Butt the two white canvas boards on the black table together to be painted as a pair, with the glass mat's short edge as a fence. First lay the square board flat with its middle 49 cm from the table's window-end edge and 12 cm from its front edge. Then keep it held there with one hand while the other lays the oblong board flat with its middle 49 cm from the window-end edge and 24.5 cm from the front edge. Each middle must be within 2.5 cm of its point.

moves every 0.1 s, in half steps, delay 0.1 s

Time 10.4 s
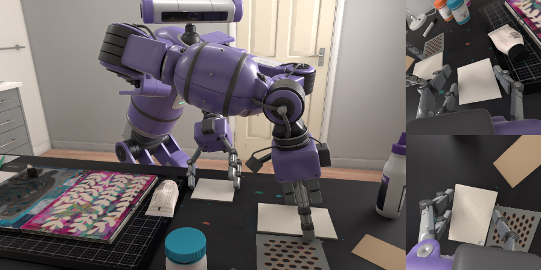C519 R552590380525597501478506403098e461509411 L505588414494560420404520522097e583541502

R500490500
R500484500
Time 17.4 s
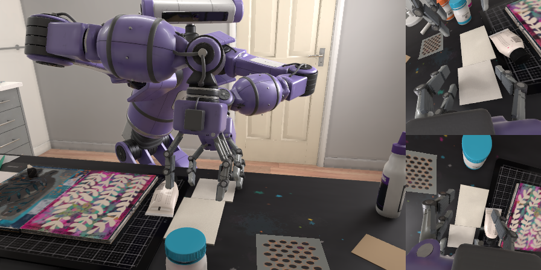C519 R495569380490597477403495524101e421503416 L506587413489561421403510522103e585542505

R448454512 L483498502501500502500
R452472511501500502500 L481500503
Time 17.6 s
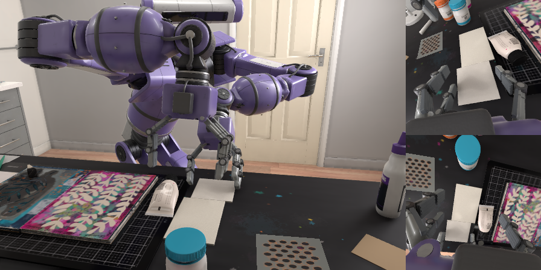C519 R490563381490597477403496524128e416505417 L505587414488561422403509522103e585542505

R463484507e470506513 L481500501
R481494503 L485500501
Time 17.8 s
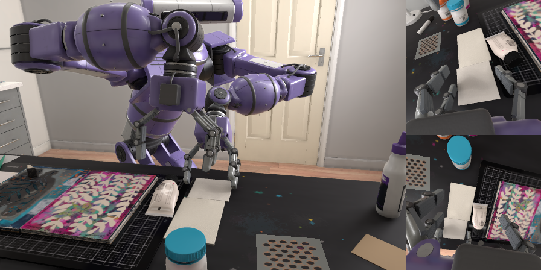C519 R485560382490597478403495524128e411507419 L502587414488561422403508522103e584542504

L494500500
L504498499
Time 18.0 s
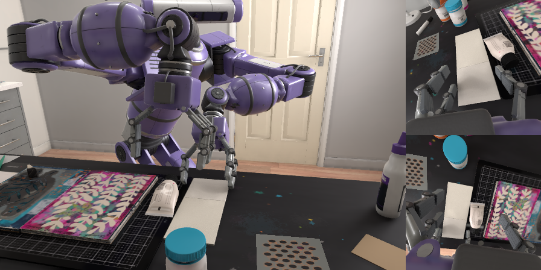C519 R483560383489597478403495524128e409507420 L501587414488561422403508522103e583543502

L509494498
L509494498
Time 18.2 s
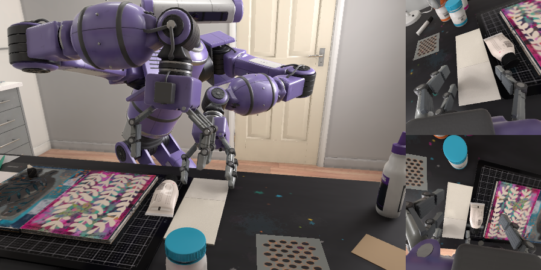C519 R483560382489597478403494524128e409507420 L502586414488561422403508522103e583543502

hold
R500500500
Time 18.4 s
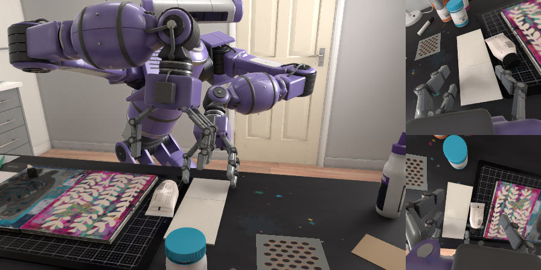C519 R483560383489597478403494524128e409507420 L502586414488561422403508522103e583542503

hold
L500496500500500500525
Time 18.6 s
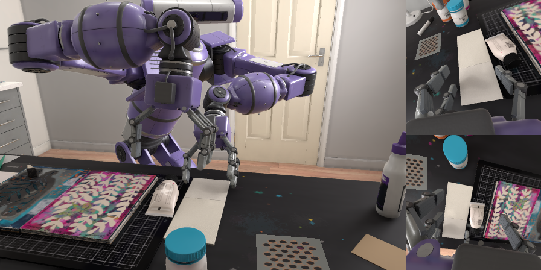C519 R483560383489597478403494524128e409507420 L503586414488561422403508522103e584542503

L502480500
L506460501
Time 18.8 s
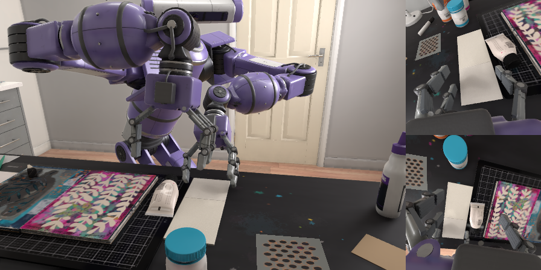C519 R483560383489597478403494524128e409507420 L503585414488561422403508522103e584542503

L515440508
L525426516
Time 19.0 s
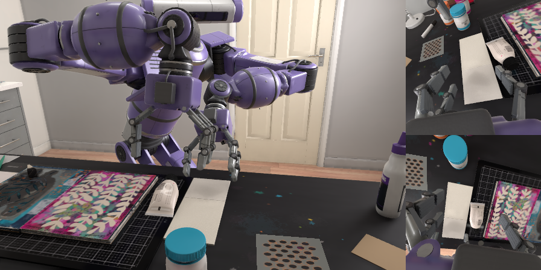C519 R483560383489597478403494524128e409507420 L503581414488561422403508522103e584539503

L536428528
L543440535
